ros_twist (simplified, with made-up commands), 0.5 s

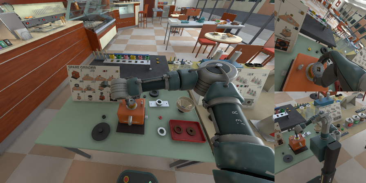R 481 79 190, -1 0 -100, 94 -34 -1, 49, tips 16 14 124, 24 77 125, 6 77 125, -10 43 56, -22 42 51. Base. Head 6 46. Camera 134 7 637, 69 7 -72, 10 -99 0

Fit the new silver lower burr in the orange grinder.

twist: {linear: {x: 0.000, y: 0.000, z: -0.023}, angular: {x: 0.00, y: 0.00, z: 0.00}}
gripper: {position: 0.034}
thumb: {thumb_x: -0.003, thumb_y: 0.002, thumb_z: 0.000}
index: {index_x: 0.000, index_y: 0.000, index_z: 0.000}
middle: {middle_x: 0.000, middle_y: 0.000, middle_z: 0.000}
ring: {ring_x: 0.000, ring_y: 0.000, ring_z: 0.000}
little: {little_x: 0.000, little_y: 0.000, little_z: 0.000}
cmd_vel: {linear: {x: 0.000, y: 0.000}, angular: {z: 0.000}}
head: {pan: 0.00, tilt: 0.00}
